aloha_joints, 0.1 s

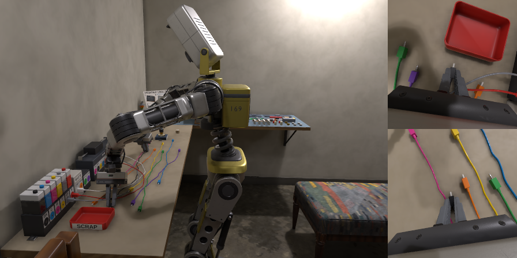R joints 73 52 -107 85 -115 78 -34, 425 -400 18, -9 -41 -91, -97 23 0, 11. L joints 76 32 -114 90 -113 83 -18, 420 237 16, -3 42 -91, 100 7 0, 11. Torso joints 452. Base. Camera 44 1190 579, 5 -96 -26, -100 -6 1
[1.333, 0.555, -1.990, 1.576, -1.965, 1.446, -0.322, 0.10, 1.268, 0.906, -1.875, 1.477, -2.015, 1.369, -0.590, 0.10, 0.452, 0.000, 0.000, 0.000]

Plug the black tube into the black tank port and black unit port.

[1.341, 0.564, -1.989, 1.602, -1.964, 1.457, -0.310, 0.00, 1.274, 0.921, -1.876, 1.504, -2.015, 1.378, -0.582, 0.00, 0.452, 0.000, 0.000, 0.000]
